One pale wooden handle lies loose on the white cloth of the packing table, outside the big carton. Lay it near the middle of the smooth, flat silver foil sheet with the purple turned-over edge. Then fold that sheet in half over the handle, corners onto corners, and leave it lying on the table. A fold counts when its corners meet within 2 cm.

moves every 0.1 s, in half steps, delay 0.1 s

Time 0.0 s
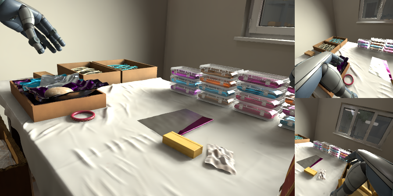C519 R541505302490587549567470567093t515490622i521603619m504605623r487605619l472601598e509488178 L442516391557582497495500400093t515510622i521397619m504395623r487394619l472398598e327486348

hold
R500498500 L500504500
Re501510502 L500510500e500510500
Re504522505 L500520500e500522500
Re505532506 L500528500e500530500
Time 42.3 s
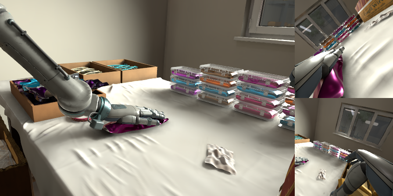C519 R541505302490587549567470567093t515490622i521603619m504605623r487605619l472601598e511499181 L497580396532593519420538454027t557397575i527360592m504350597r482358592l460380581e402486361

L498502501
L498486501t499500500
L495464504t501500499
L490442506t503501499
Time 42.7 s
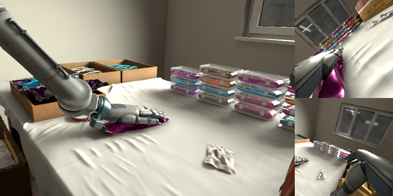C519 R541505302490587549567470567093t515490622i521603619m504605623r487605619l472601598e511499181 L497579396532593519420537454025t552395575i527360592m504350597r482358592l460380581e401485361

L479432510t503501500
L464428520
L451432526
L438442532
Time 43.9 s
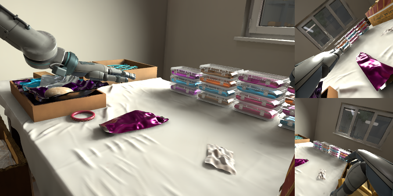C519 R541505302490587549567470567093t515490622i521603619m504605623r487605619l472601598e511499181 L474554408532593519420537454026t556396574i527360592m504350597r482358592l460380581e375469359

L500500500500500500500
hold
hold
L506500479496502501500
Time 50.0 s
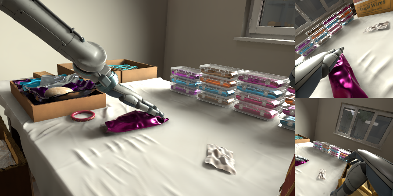C519 R541505302490587549567470567093t515490622i521603619m504605623r487605619l472601598e511499181 L493572395507599488412500453026t556396575i527360592m504350597r482359593l460380581e407475355

L501504507
hold
hold
hold
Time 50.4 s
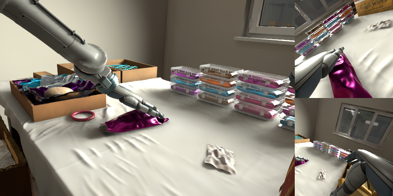C519 R541505302490587549567470567093t515490622i521603619m504605623r487605619l472601598e511499181 L493573396507599488412500453026t556396575i527360592m504350597r482359593l460380581e407477356

hold
L497478503
L494454505
L485432513
L470422523
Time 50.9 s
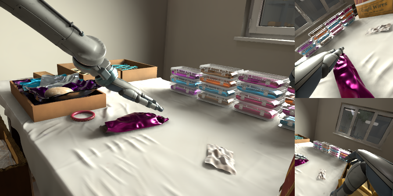C519 R541505302490587549567470567093t515490622i521603619m504605623r487605619l472601598e511499181 L491564398507599488412500453026t556396575i527360592m504350597r482359593l460380581e404472354

L452424539
L437438549
L431454554
L436468552
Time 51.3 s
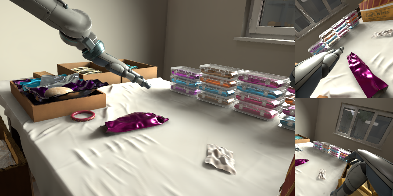C519 R541505302490587549567470567093t515490622i521603619m504605623r487605619l472601598e511499181 L480551406507599488412500453026t556396575i527360592m504350597r482359593l460380581e396466355

L461486531
hold
hold
hold
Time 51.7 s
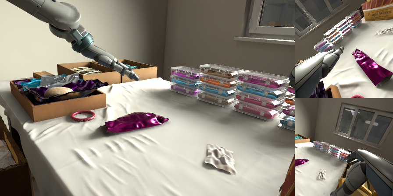C519 R541505302490587549567470567093t515490622i521603619m504605623r487605619l472601598e511499181 L473548412507599488412500453026t556396575i527360592m504350597r482359593l460380581e389466356

hold
hold
hold
hold
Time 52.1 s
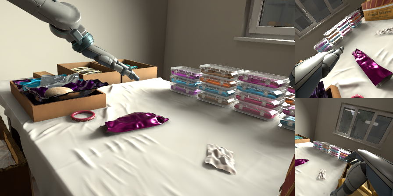C519 R541505302490587549567470567093t515490622i521603619m504605623r487605619l472601598e511499181 L473548412507599488412500453026t556396575i527360592m504350597r482359593l460380581e389466356

hold
hold
hold
hold
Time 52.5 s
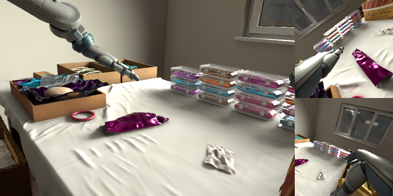C519 R541505302490587549567470567093t515490622i521603619m504605623r487605619l472601598e511499181 L473548412507599488412500453026t556396575i527360592m504350597r482359593l460380581e389466356

done
